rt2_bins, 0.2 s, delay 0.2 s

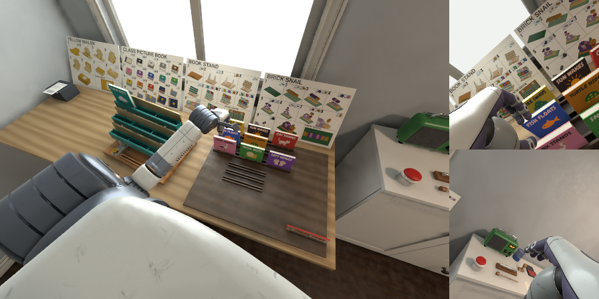R 502 -405 379, 53 0 -85, 85 0 53, 96, tips 15 -12 123, 21 106 124, 4 106 125, -13 107 122, -28 104 102. L 552 378 182, 18 6 -98, -94 -28 -19, 25, tips 15 -27 124, 24 -66 125, 6 -67 125, -10 -40 66, -22 -39 59. Base. Head 37 52. Camera 110 44 753, 49 36 -79, 60 -80 0

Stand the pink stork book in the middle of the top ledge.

0 128 128 128 128 128 128 0 128 128 128 128 128 128 128 128 128 128 128 128 128 128 128 128 127 124 128 128 128 189 128 128 128 128 128 128 128 128 128 128 128 128 128 128 128 128 128 128 128 128
